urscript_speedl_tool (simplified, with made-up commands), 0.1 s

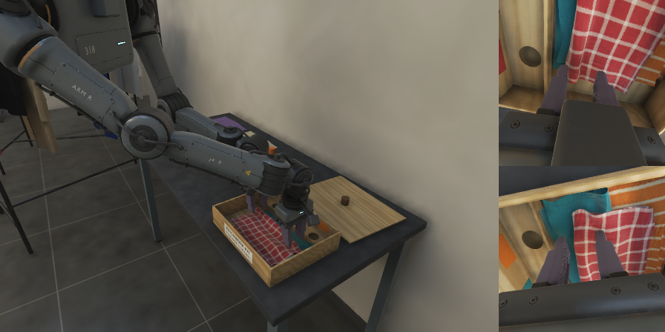R 128 590 652, 6 100 4, -83 8 -55, 36. L 30 588 801, 6 100 5, -84 8 -54, 36. Base. Camera 1402, 0 48 88, 100 -1 0

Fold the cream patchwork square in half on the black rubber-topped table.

right: speedl(in_tool([0.000, -0.003, -0.063, 0.00, 0.00, 0.00]), a=5)
right: rq_move(158)
left: speedl(in_tool([0.003, -0.012, -0.059, -0.09, 0.01, 0.00]), a=5)
left: rq_move(157)
set_base([0.000, 0.000, 0.00])
